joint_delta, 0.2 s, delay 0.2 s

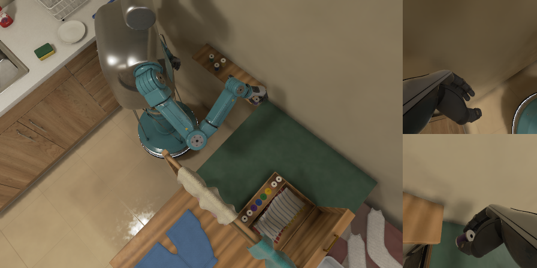R joints 32 45 -22 116 30 -83 34, 515 -304 979, 8 -5 -100, 100 -3 8, 20, tips 15 26 125, 21 60 126, 4 62 125. L joints 2 34 -66 65 -11 -39 118, 163 293 513, -26 -21 -94, -72 -60 34, 30, tips 15 -24 124, 21 -69 125, 4 -69 125. Torso joints 346. Base. Camera 161 -876 2226, 4 35 -94, 97 -25 -6

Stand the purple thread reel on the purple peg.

R478534549441491524520485t502511498i500492497m500499499 L500500500500500500500501t500500500 B500500500
